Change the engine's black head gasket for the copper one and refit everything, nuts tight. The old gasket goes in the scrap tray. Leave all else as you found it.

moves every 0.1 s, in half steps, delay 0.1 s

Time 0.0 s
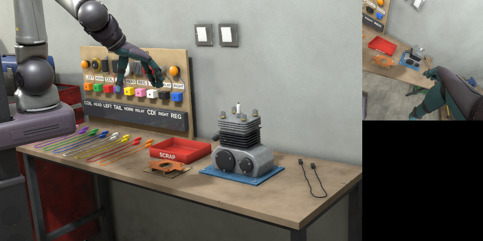C516 R459573602500600500584500554096t515488623i521606624m504606625r487607622l472604602e382480637

hold
B501498500
B503491500
B506482500
B509472500
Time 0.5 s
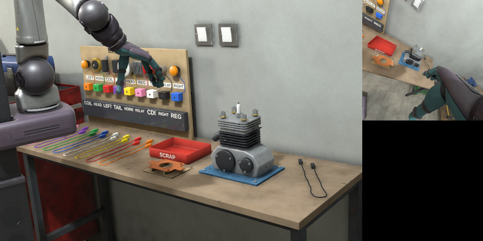C516 R460573601500600500584500554096t515488623i521606624m504606625r487607622l472604602e383480637

B512463500
B514455500
B517448500
B519442500
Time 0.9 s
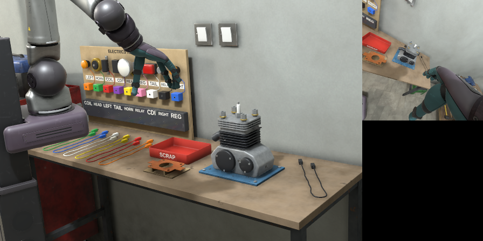C516 R473573590500600500584500554096t515488623i521606624m504606625r487607622l472604602e394480627

B520437500
B521434500
B522432500
B523430500
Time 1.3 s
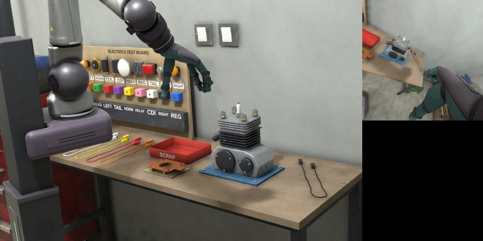C516 R494573573500600500584500554096t515488623i521606624m504606625r487607622l472604602e414480611

R500500500 B523430500
B522431500
B521434500
B520438500
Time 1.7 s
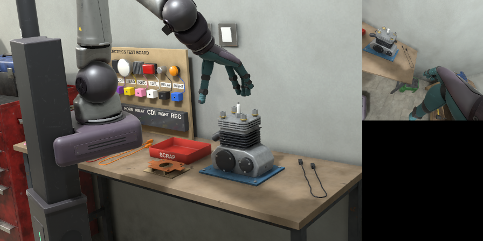C516 R518573554500600500584500554096t515488623i521606624m504606625r487607622l472604602e438480592

B518443499
B516449499
B514456500
B512465501
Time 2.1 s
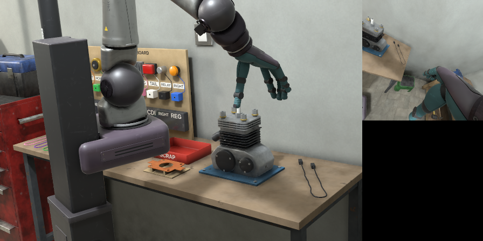C516 R536573538500600500584500554096t515488623i521606624m504606625r487607622l472604602e457480576

B509473500
B506482500
hold
hold
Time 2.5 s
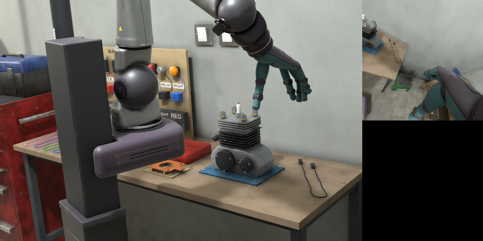C516 R545573531500600500584500554096t515488623i521606624m504606625r487607622l472604602e467480568

hold
hold
hold
hold
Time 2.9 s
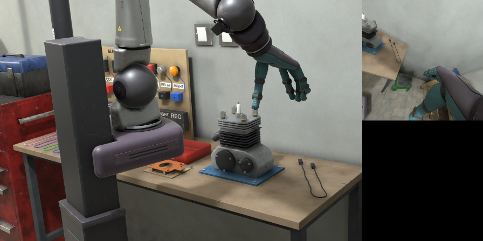C516 R544573532500600500584500554096t515488623i521606624m504606625r487607622l472604602e467480568

hold
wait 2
R500506500e500506500
R500520500e500520500
R500538500e500538500
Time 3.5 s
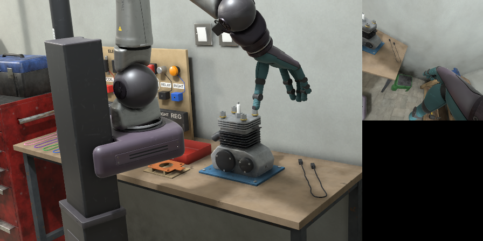C516 R544573532500600500584500554096t515488623i521606624m504606625r487607622l472604602e467480567

R498556501e501552498
R498566501e503558497
R498566501e503558497
R500562500e503556497
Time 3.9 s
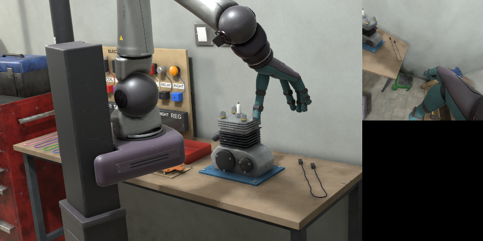C516 R544581532500600500584500554096t515488623i521606624m504606625r487607622l472604602e467487567

R500556500e502556499
R500554500e500556500
R500550500e497556503
R500538500e495552505
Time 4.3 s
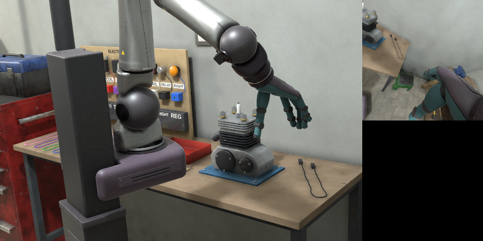C516 R544591532500600500584500554096t515488623i521606624m504606625r487607622l472604602e468496567

hold
hold
hold
hold
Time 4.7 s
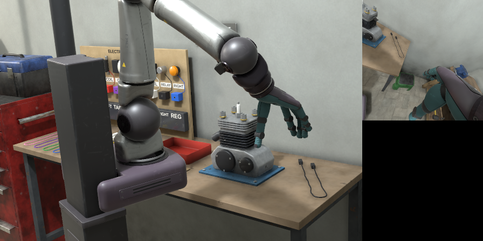C516 R544595532500600500584500554096t515488623i521606624m504606625r487607622l472604602e467503568

hold
Ri499500500m500490500r500497501
Ri497500500m500466493r500476499l501488505
Ri495500500m501445471r501442481l505457504
Ri495500500m502451457r502440455l507437480
Rm502474462r503463450l505450456
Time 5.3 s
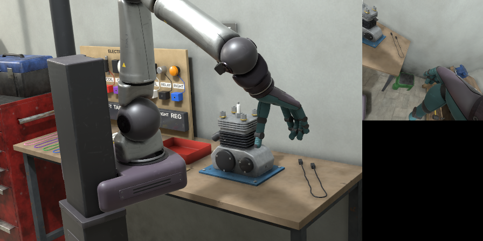C516 R544595532500600500584500554085t515488623i518605624m505570616r487577620l474587608e467503568

Rm501492480l503478458
Rm500498493l501498478
Rm500500495l500502493
Rm500500496r500500498l500501496
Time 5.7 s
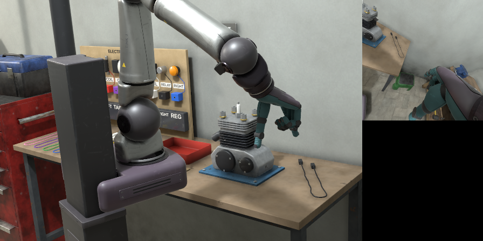C516 R544595532500600500584500554072t515488623i515605624m506543579r490540570l479538564e467503568

Rr500500498l500501497
R498500501t500503501i500494501r500500497
R497496519500498500500t500512502i500483502
R495492545500496500500t500511501i500484501
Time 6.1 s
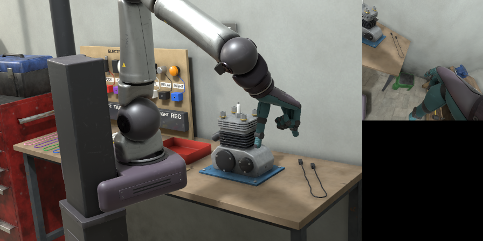C516 R544595532500600500584500554070t515488623i515604624m506543575r490540568l479539560e467503568

R494484588500490500500t500512500i500487500
R492478626500486500500t500509500i500489500
R489474654500482500500t500511500i500487500
R489474668500482500500t500513500i500488500
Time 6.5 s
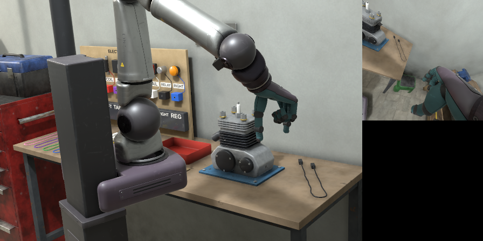C516 R544594542500600500582500557046t515503624i515584625m506543575r490540567l479539560e462502572

R488476673500480500500i500489500
R488478675500480500500t500510500i500495500
R486482675502480499500t500509500i500496500e441510526
R487486677502482499500t500503500i500497500e453510517
